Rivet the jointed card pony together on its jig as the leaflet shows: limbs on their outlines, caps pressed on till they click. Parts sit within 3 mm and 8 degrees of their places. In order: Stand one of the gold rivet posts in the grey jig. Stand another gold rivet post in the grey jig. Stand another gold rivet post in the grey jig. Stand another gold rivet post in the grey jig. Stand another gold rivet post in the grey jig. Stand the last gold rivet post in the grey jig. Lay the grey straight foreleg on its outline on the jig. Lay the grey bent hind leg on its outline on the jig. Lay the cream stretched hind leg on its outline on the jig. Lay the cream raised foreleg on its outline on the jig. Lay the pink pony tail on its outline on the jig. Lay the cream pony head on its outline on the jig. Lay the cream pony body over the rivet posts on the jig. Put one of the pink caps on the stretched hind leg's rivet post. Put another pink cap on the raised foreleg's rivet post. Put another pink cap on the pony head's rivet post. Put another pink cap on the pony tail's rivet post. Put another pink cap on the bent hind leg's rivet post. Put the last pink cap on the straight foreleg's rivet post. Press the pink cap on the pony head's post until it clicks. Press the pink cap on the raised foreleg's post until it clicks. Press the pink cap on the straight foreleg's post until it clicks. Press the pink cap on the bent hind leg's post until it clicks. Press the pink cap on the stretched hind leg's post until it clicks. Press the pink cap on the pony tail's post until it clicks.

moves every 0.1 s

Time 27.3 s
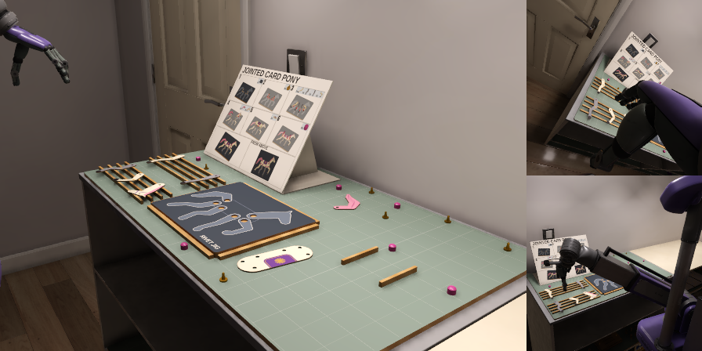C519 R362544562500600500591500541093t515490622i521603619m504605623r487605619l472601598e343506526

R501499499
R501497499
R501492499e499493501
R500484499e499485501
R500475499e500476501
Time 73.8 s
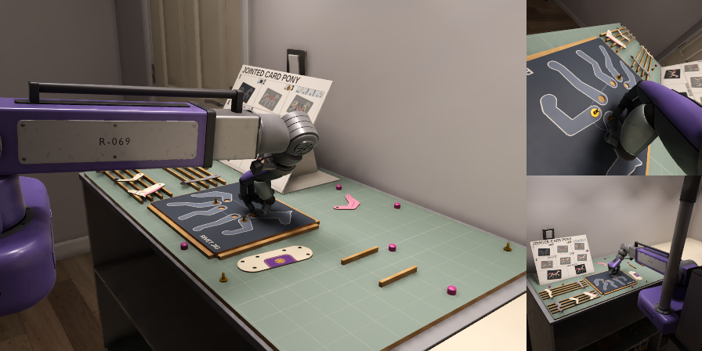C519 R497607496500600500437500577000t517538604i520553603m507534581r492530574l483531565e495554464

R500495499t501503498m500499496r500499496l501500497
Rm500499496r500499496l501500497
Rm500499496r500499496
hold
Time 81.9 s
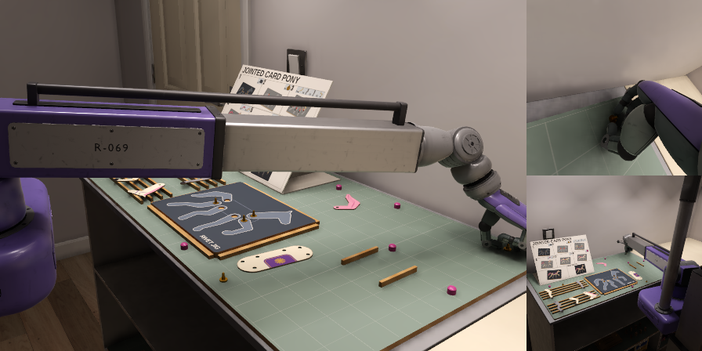C519 R617611462500600500595500468004t518531604i518565605m507536586r492531578l482532570e565559460

hold
Rt500504500i500497500
Rt500505500i500496500
Ri500496500
Ri501496500
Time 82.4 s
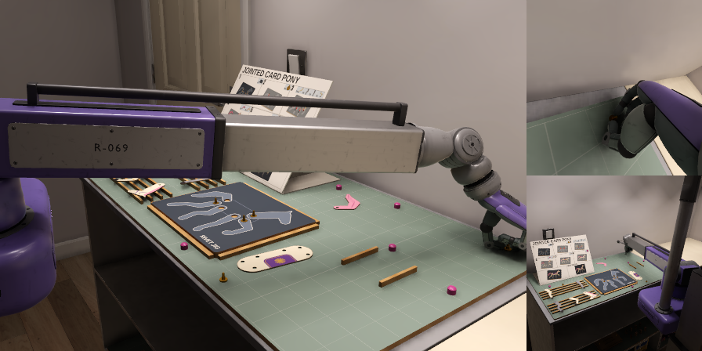C519 R617612462500600500595500468000t518535604i518562604m507536586r492531578l482532570e565559460

Ri501496499
Rt500502500i501495499
Ri499500500
Rt500500499i500498499m500500499r500500499l501500500
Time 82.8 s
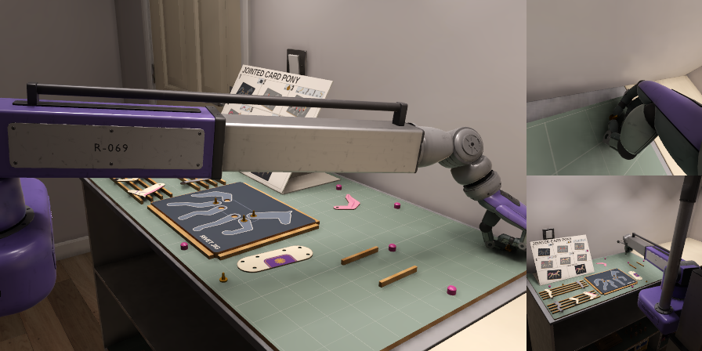C519 R617611462500600500595500468000t517537605i519558604m507536586r492531578l482532570e565559460

Rt500502497i500497498m500498496r500499496l501499496
hold
R499498500t501504498i501496498m500498496r500499496l501499496
R499497500i501496499m500498496r500499496l501500496
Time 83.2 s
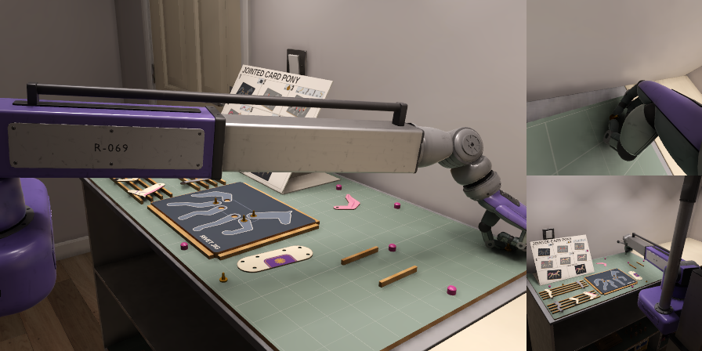C519 R617612462500600500595500468000t518537604i519558603m507534583r492530574l482531566e565559460

R499496499m500498496r500499496l501500496
Rt499502499i500497499m500499496r500499496l501500496
Rr500499496l501500498
Rm500500498r500500497
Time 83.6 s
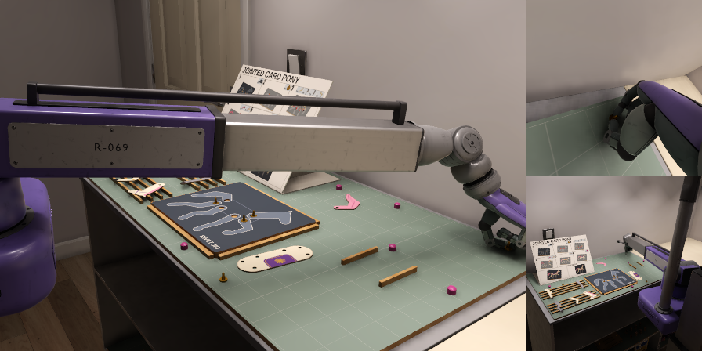C519 R617611462500600500595500468000t517537604i519558604m507533578r492529570l483531561e565558460

Rt500501499m500501499l500500501
R500498500m500501500r499501500l500500502
R499490500
R496480501m500500501
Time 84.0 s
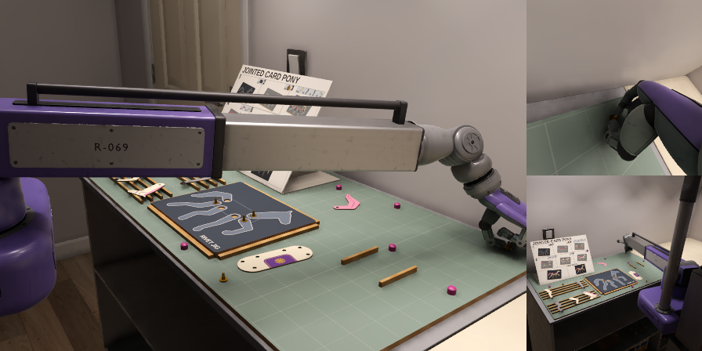C519 R617610462500600500595500468000t517536604i519558604m507533577r492530570l483531562e565557460

R484470505
R470467511500501500500
R453476519500502500500
R440488524500503500500
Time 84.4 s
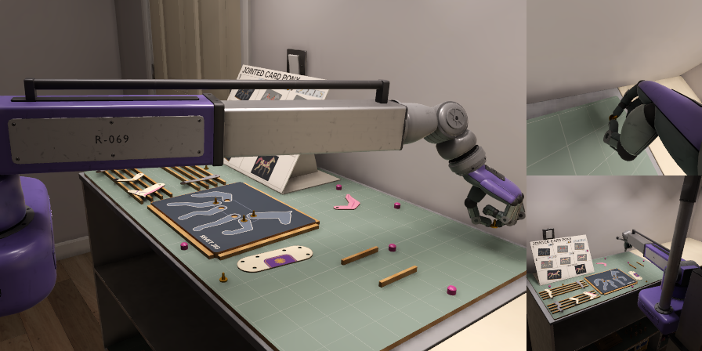C519 R607600465500600500594500467000t517536604i519558604m507533578r492530570l483531562e556548463

R433497527500503501500
R432499527500503501500t501503498i501496498
R432500527500503501500m500500499r500500498l501500500
R432499527500503500500t500504498m500500498r500500497l501500499
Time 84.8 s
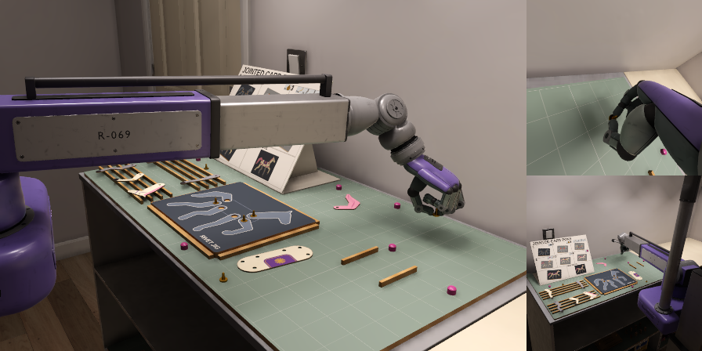C519 R582599475501600500593500463000t518536604i519558604m507533578r492530570l483531562e532548472

R432499527500503501500i501495498m500500497r500500496
R432499528500503501500i501495497m500500497r500500496l501500498
R432500528500503501500r500500496
R432500527500503501500m500499498
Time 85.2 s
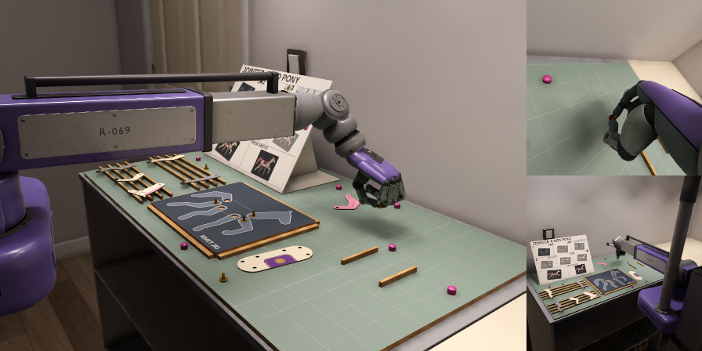C519 R557599486501600500591499459000t518536605i519557604m507533574r492530567l483531559e508548480

R432500527500503501500
R431499527500503501500
R432499527500503501500
R432499527500503501500
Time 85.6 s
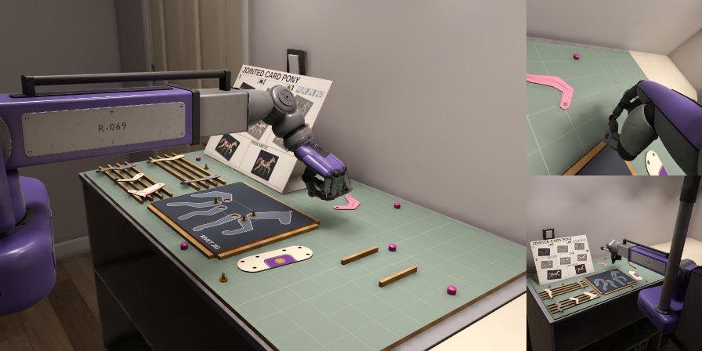C519 R532599496501600500590499456000t517536605i520557604m507532573r492529566l483531559e486548488

R432500528
R432500527500503501500
R432500527500503501500
R433500527500503501500
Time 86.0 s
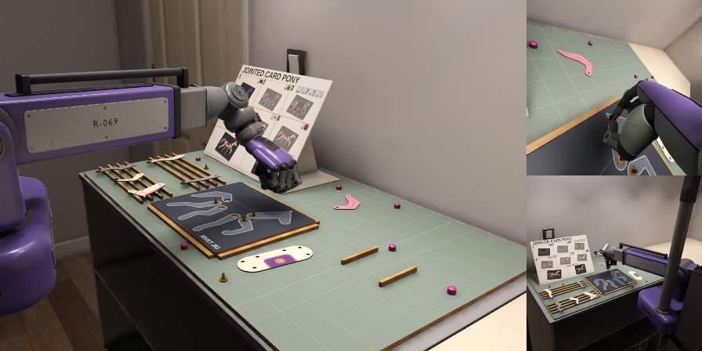C519 R507599506501600500588499453000t517536605i520557604m507532573r492530566l483531559e464548496

R434502526501503502500
R439505524
R451506519500502502500
R463507515500501501500
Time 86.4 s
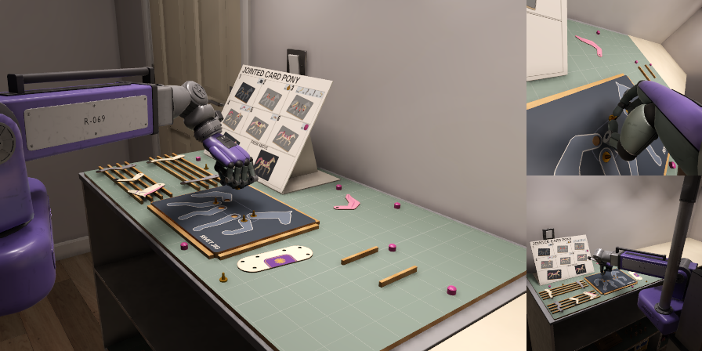C519 R484600515501600500587499450000t517536605i520557604m507532573r492530566l483531559e446548503

R479504509500501501500
hold
R499500500
hold
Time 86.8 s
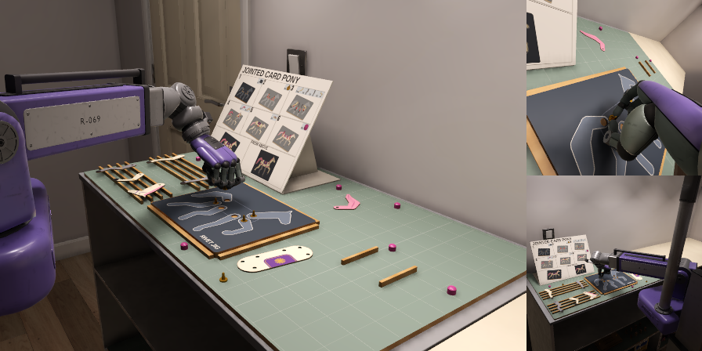C519 R479602517500600500586500449000t517536605i520557604m507532573r492530566l483531559e442549505

hold
hold
hold
R501499499
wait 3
R501508499
R501516499t501505497i500496498
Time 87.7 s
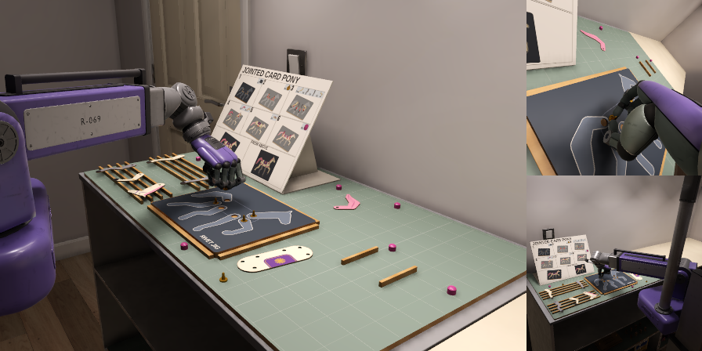C519 R479602517500600500586500449000t517536605i520557604m507532573r492530566l483531559e442550505

R501519499
R501514499t501504497i500497498
R500507499i500498499m500501502r499500500l501500502
R500503499t500503498m500501503r500500501l501500503
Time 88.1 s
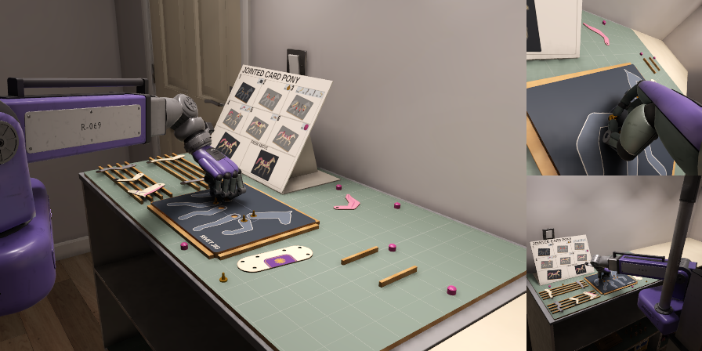C519 R479608517500600500586500449000t518536604i519558604m507533573r492529566l483531559e443555506

Rm500501504r500500502l500500504
hold
hold
Rt500501499i500499499l501500500
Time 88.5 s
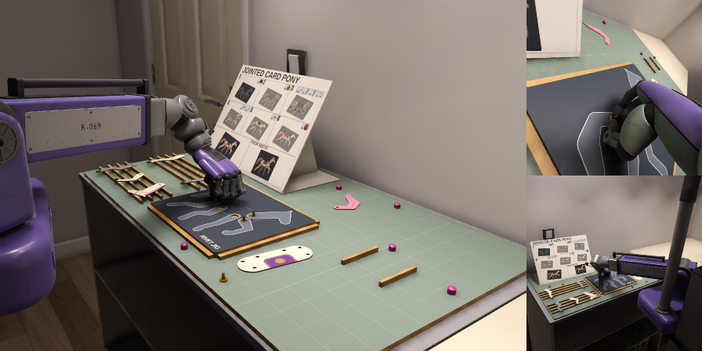C519 R479609517500600500586500449000t518537604i519558604m507533577r492530569l482531562e443555506

Rt501500500i500501500m500500499l500500499
Rt500499500
hold
Rt499496501i499504501m500501503r500501503l500500503
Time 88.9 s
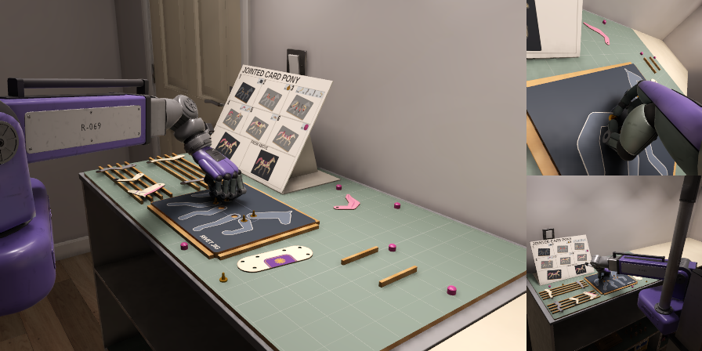C519 R479609517500600500586500449000t518536604i519559604m507533576r492530569l482531561e443555506

Rt500494501i499506501m500500506r500500505l501500505
Rt499495501m500501506r499500505l500501504
Rt500496501i500505501m499502507r499500504
Rt500498499i500503501m499501503r499501503l500501502
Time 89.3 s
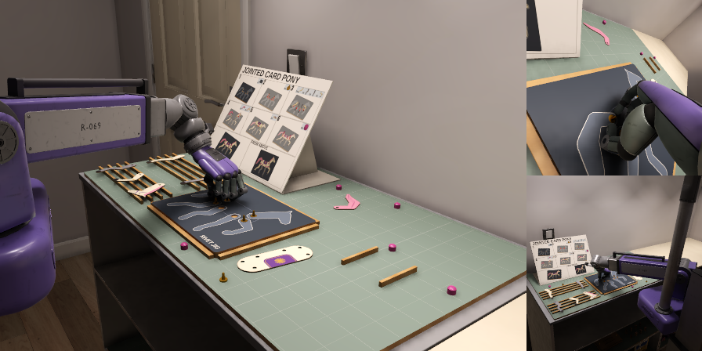C519 R479608517500600500586500449005t518530605i518564605m506535584r491530575l482531566e443555506

Ri499503501m500501503r500501503l500501502
R500498499t500500499m500501502r500501502l500501505
R500495499t500501500
R500490499l500500502
R500485499i500499500l500500501
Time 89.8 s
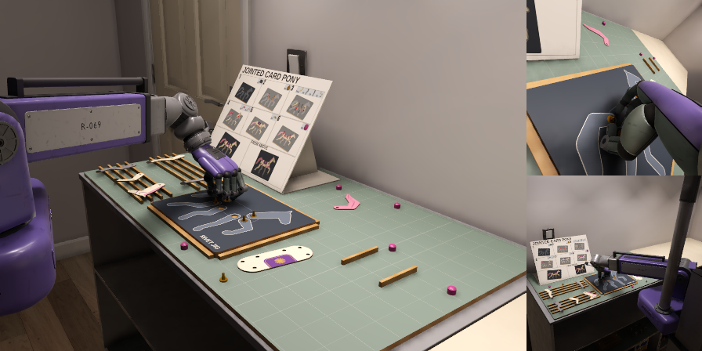C519 R479607517500600500586500449007t518530604i518567605m506536587r491531578l482532570e443554506

R507482496500498500500
R519482493500493500500
R535486487500487500500
R548491482500482500500
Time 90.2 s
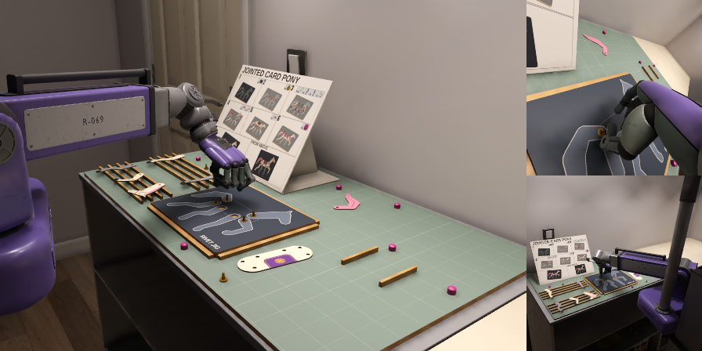C519 R485601515500600500590500456006t518530604i518566605m506536587r491531578l482532570e447549502

R557496475500480500500
R561498469501479499500
R559499464501480499500
R556499459501481499500
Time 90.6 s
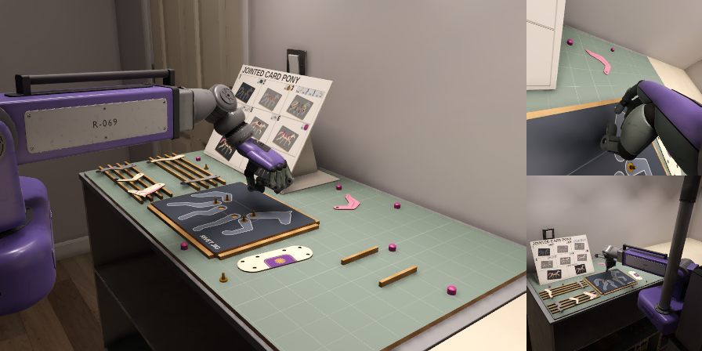C519 R507600505499600500598501481006t518530604i518566605m506536587r491531578l482532570e463548488

R552500456500482499500
R549500451500483499500
R546500447500483498500
R541499443501484499500
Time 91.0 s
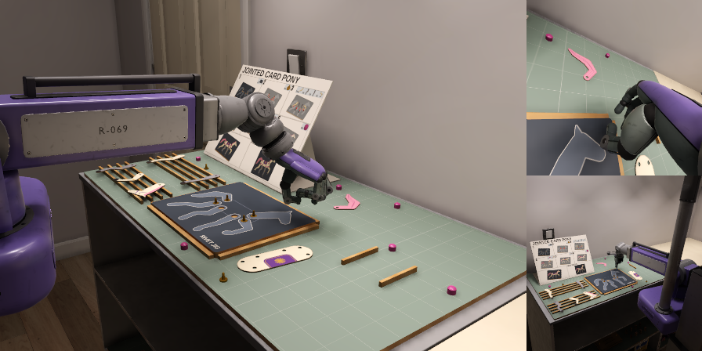C519 R526600489499600500600501504006t518530604i518566605m506536587r491531578l482532570e478548469

R536499440501484499500
R532499438500484499500
R527499435500484499500
R522499433500484499500
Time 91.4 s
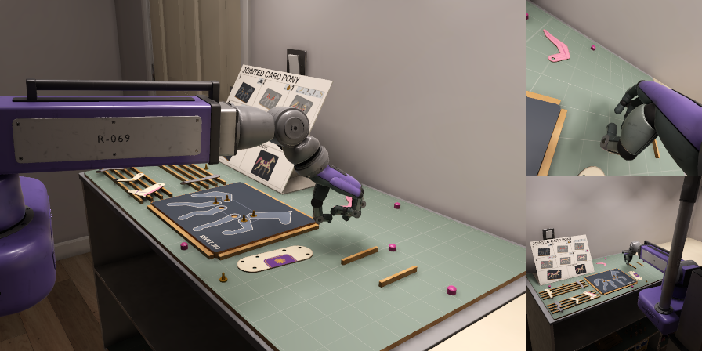C519 R538600466499600500597501525006t518530604i518566605m506536587r491531578l482532570e489548446

R515499432500484499500
R510500432500483499500
R504500431499482500500
R499500431499480500500
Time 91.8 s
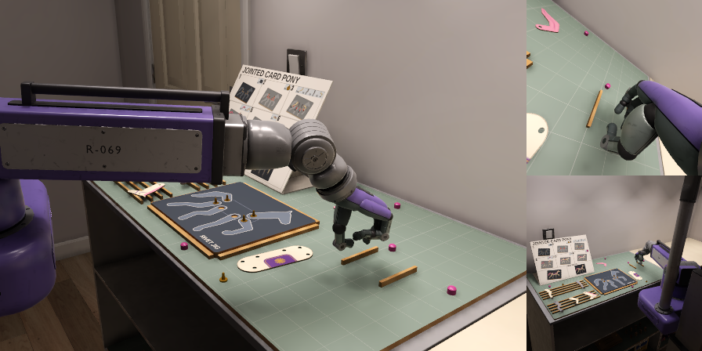C519 R543600441500600501589500545006t518530604i518566605m506536587r491531578l482532570e495548422

R494499433499480500500
R491499437500480500500
R489499447500481500500
R490500459500484500500
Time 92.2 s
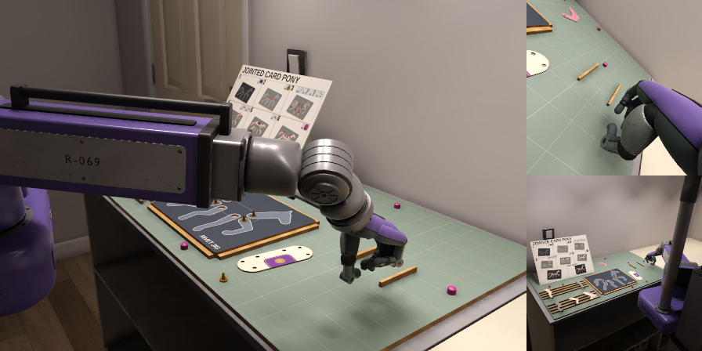C519 R540600418500600501575499566006t518530604i518566605m506536587r491531578l482532570e497548399

R492500473499489500500
R496500487499494501500
hold
hold
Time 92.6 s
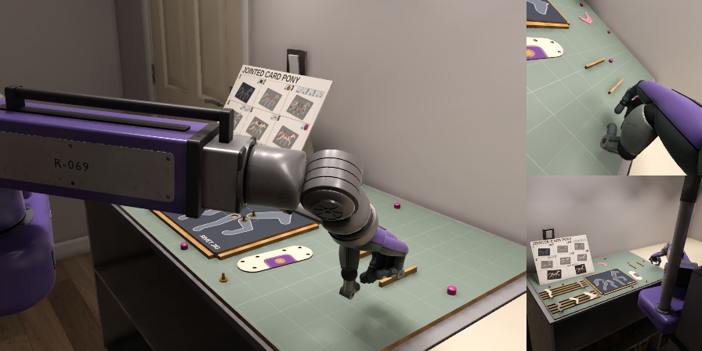C519 R539600411500600500568500574006t518530604i518566605m506536587r491531578l482532570e498548392

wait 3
R499500500
hold
hold
B498502500
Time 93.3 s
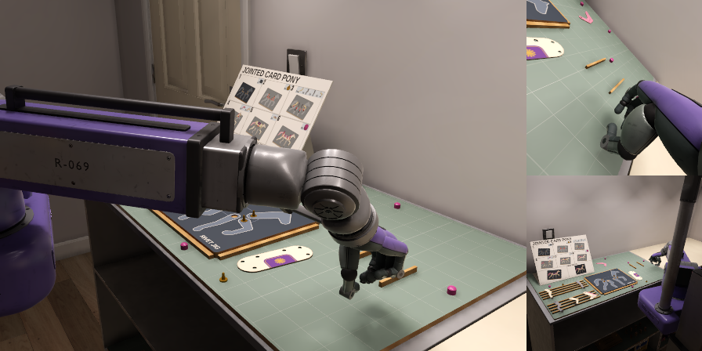C519 R538600411500600500568500573006t518530604i518566605m506536587r491531578l482532570e498548392

B492509500
B484519500
B475528500
B468536501
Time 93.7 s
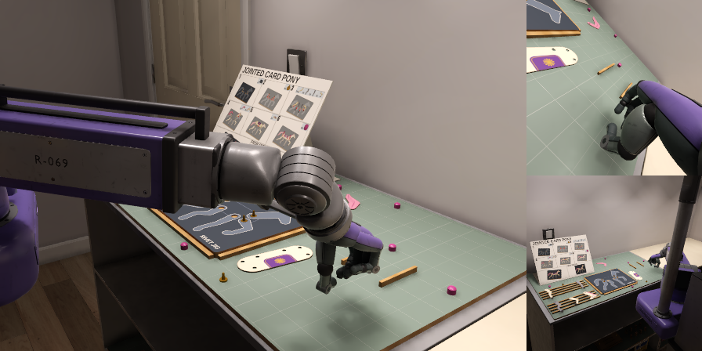C519 R528600415500600500568500574006t518530604i518566605m506536587r491531578l482532570e490548396

B462542501
B458547500
B457548500
B458547501
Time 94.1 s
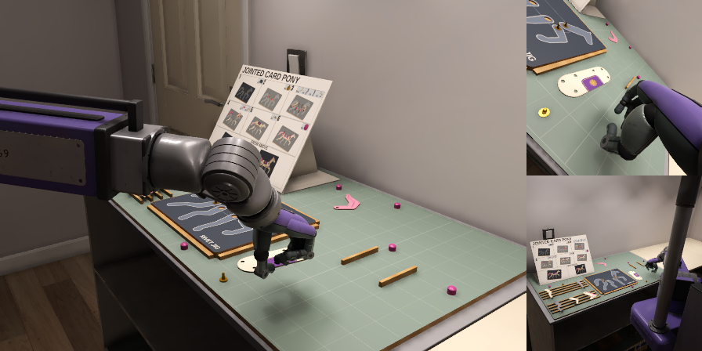C519 R505600426500600500568500574006t518530604i518566605m506536587r491531578l482532570e467548406

B461543501
B466538500
B473531500
B481522500
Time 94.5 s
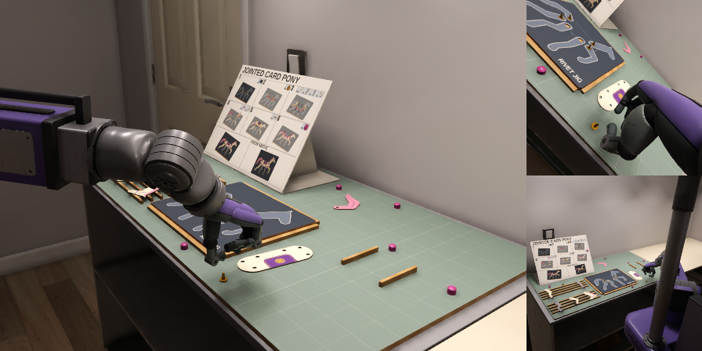C519 R487600434500600500568500574006t518530604i518566605m506536587r491531578l482532570e448548415

B489512500
hold
hold
hold
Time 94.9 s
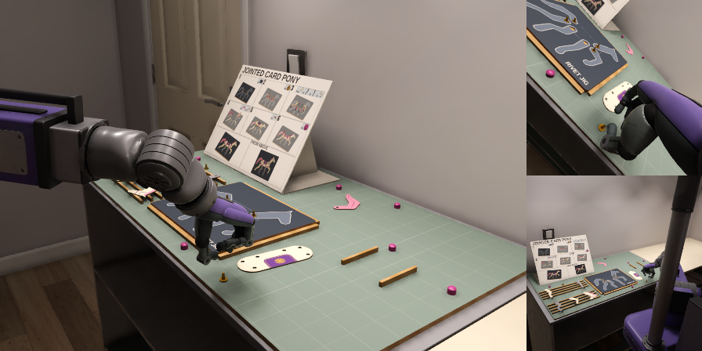C519 R485600435500600500568500574006t518530604i518566605m506536587r491531578l482532570e444548416

hold
R499501500
R501508498
R502517496
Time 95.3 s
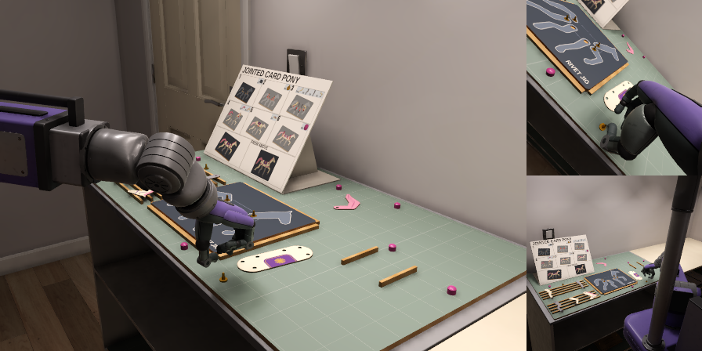C519 R485602435500600500568500574006t518530604i518566605m506536587r491531578l482532570e444549416

R502523496
R500524498
R500519500
R499514500
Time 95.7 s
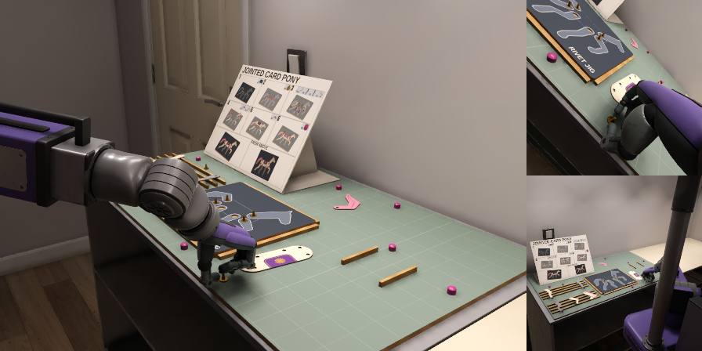C519 R485610434500600500568500574006t518530604i518566605m506536587r491531578l482532570e445556415

R500507500
hold
Ri500499500
Rt500503500i501497500
Rt500504500i501495500
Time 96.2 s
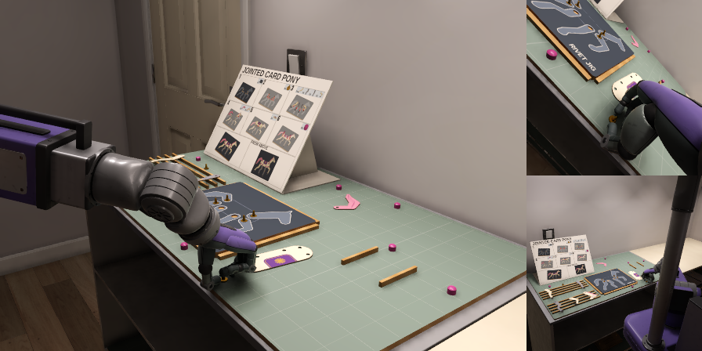C519 R486611434500600500568500574004t518532604i518564605m506536587r491531578l482532570e445557415

Rt500504500
Ri500495499
Rt500502500i501495499
Rt500502500i501495499
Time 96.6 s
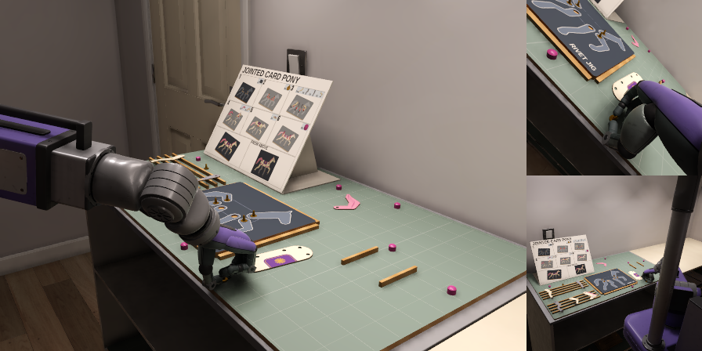C519 R485612434500600500568500574000t518535604i519558604m506536587r491531578l482532570e445557415

Ri500498500
Rt500500499i500498499m500500499r500500499l501500500
Rt500502498i500497498m500498496r500499496l501499497
Rt500502498l502499496
